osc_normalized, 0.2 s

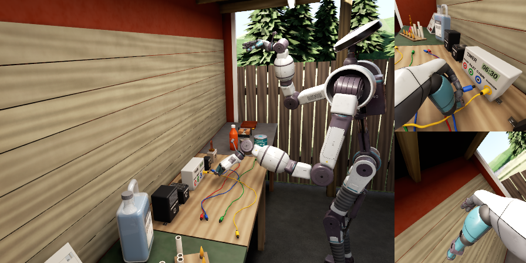R 745 -81 1611, 80 56 -20, 60 -76 25, 119, tips 21 -14 152, 30 130 154, 6 130 155. L 664 509 858, 63 5 -77, 7 -100 -1, 0, tips 24 -47 133, 28 -67 136, 9 -55 80. Base. Camera -205 1795 1599, 59 -76 -28, -80 -60 -7

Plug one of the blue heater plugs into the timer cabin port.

[0.000, 0.000, 0.000, 0.000, 0.000, 0.000, -1.00, 0.000, 0.000, 0.000, 0.000, 0.000, 0.000, 0.000, 0.000, 0.000, 0.079, 0.125, -0.075, -0.003, -0.010, 0.093, 1.00, 0.000, 0.000, 0.000, 0.000, 0.000, 0.000, 0.000, 0.000, 0.000, 0.000, 0.000, 0.000]
